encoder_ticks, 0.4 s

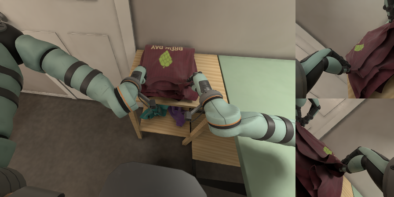R joints 56 57 -63 137 10 -86 109, 508 -96 107, 65 18 -74, 71 20 67, 0, tips 11 32 106, 18 41 105, 3 40 106. L joints 100 54 -100 136 50 -112 153, 499 90 107, 50 -2 -87, -86 4 -50, 0, tips 11 -34 105, 18 -40 105, 3 -40 107. Torso joints 174. Base. Camera 182 12 475, 52 11 -85, 15 -99 -3
2685,2702,1334,3603,2160,1070,3284,0,11,32,106,18,41,105,3,40,106,3189,2660,915,3600,2613,768,3784,0,11,-34,105,18,-40,105,3,-40,107,174,0,0,2048

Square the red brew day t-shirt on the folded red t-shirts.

2682,2703,1336,3608,2162,1066,3284,0,17,68,86,14,19,93,4,29,99,3187,2659,915,3604,2615,760,3789,0,18,-68,87,15,-20,93,5,-28,99,174,0,0,2048
